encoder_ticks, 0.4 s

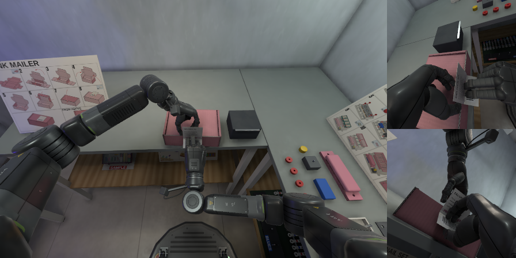R joints 31 16 -89 94 -70 -85 102, 443 10 829, 88 0 -47, 47 -1 88, 18, tips 15 29 124, 23 61 125, 6 62 124, -10 42 56, -22 42 51. L joints 63 26 -67 86 75 -69 -4, 482 25 871, -20 2 -98, -50 86 13, 36, tips 15 -21 125, 24 -72 125, 7 -71 125, -10 -40 66, -21 -39 60. Torso joints 300. Base. Head 0 50. Camera 84 0 1384, 62 0 -79, 0 -100 0
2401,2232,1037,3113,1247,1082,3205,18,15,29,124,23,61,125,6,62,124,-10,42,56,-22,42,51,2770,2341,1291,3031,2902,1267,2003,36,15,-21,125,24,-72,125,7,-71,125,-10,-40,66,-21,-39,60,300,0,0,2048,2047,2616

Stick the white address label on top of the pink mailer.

2408,2236,1044,3121,1258,1091,3199,1,16,43,120,22,55,123,6,55,122,-11,42,56,-21,41,52,2767,2339,1287,3026,2904,1262,2001,37,15,-21,125,24,-72,125,6,-74,127,-9,-40,66,-21,-40,60,299,0,0,2048,2045,2615
